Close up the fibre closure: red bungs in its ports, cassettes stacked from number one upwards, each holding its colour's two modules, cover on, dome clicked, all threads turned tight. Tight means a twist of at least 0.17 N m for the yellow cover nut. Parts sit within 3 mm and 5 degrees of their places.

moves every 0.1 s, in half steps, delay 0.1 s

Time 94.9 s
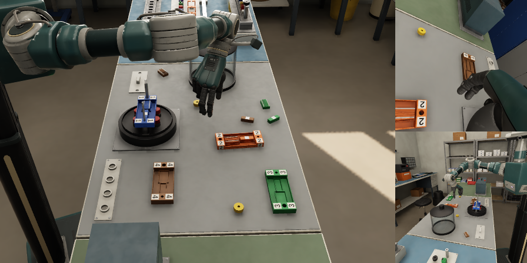C540 R512675488500600500464500407070t515504624i524590626m506589625r490540566l479539560e485597445

R593590483499436497500e508538526
R572570486499450497500
R545546492501466498500
R521522496502482496500
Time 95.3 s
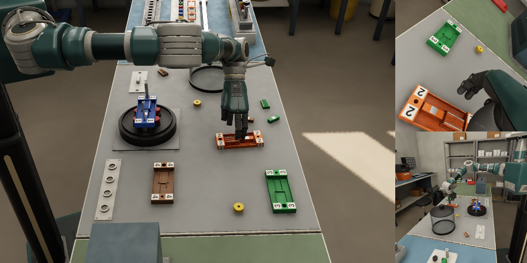C540 R530691484500600500503500400070t515504624i524590626m506589625r490540566l479539560e487605450

hold
hold
hold
R499506502
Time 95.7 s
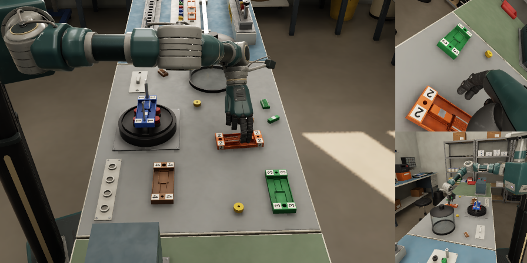C540 R532693484501600500508500400070t515504624i524590626m506589625r490540566l479539560e487606450

R499516502t500503500i500498500m500497500
R497530501t500506500i500495500m500495500
R496536500m500495500
R497532501t500505500i500495500m500495500
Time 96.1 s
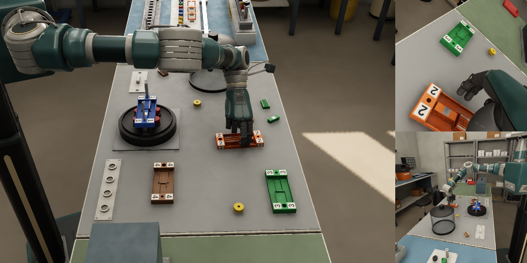C540 R532698484501600500508500400063t515508624i524586626m506586625r490540566l479539560e488608451

R497522503t500505500i500495500m500495500
R497510503i500495500m500495500
Rt500499500i500495500m500500501
Rt500504500i499498500m500499500
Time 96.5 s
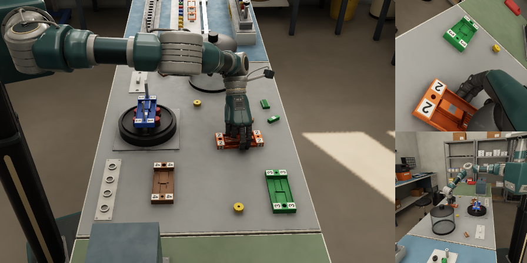C540 R532702484501600500508500400056t515511624i524582626m506582625r490540566l479539560e488611453

Rt501513499i499496499m500495499r500500498l500500498
R497498501t501522497i499492499m500491498r500500497
R497486501t501522497i499490499m500490498l501500497
R494466499500502500500t501522496i499488499m500488498r500500497
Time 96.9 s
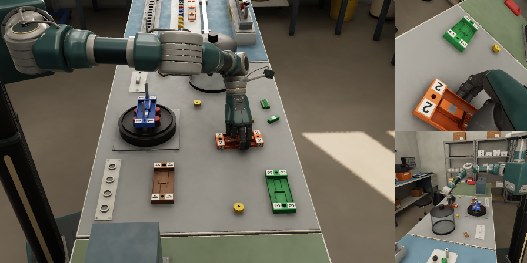C540 R532702484501600500508500400053t515514624i524582625m506582625r490540564l479539558e488611453

R480434504500512500500r500500497l501501497
R461408509500524500500
R435392513500542500500r500500497l500500498
R411388517500556500500l500500498e490448478
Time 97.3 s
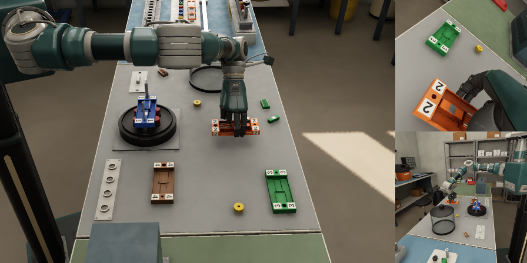C540 R527687485501600500496500400053t515514624i524581625m506581625r491540561l479540555e487605449

R397386520499564502500r499500497l500500498e488450477
R393386520499568502500e482432481
R393402520499570502500r500501498l500501498e480438480
R392424522499570502500e481456474
